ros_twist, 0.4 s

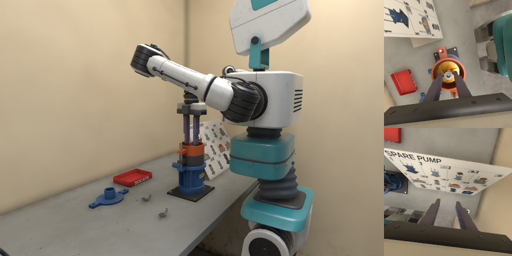R 352 -385 289, 0 0 -100, 0 -100 0, 50. L 353 -5 231, 0 0 -100, -99 14 0, 36. Base. Camera -190 880 457, 51 -84 -16, -85 -52 1

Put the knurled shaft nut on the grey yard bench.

right_twist: {linear: {x: 0.000, y: 0.000, z: 0.000}, angular: {x: 0.00, y: 0.00, z: 0.00}}
right_gripper: {position: 0.050}
left_twist: {linear: {x: -0.002, y: 0.001, z: -0.001}, angular: {x: 0.00, y: -0.01, z: -2.01}}
left_gripper: {position: 0.036}
cmd_vel: {linear: {x: 0.000, y: 0.000}, angular: {z: 0.000}}
